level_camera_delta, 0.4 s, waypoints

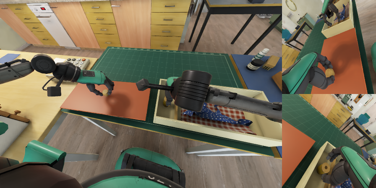R 93 347 211, -1 100 1, 22 0 98, 46, tips 15 16 125, 24 77 125, 6 77 126, -10 40 66, -21 40 59. L -197 357 254, -1 100 0, -93 -1 -37, 22, tips 15 -29 124, 24 -64 125, 6 -69 125, -10 -43 56, -22 -42 51. Base. Camera 421, -6 83 55, 100 7 0

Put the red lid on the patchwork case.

R520432510500499500501t500500500i500500500m500499500r500500500l499500499 L523429496500500500485t501483495i498509497m500509497r500500500l501501501 B500500500
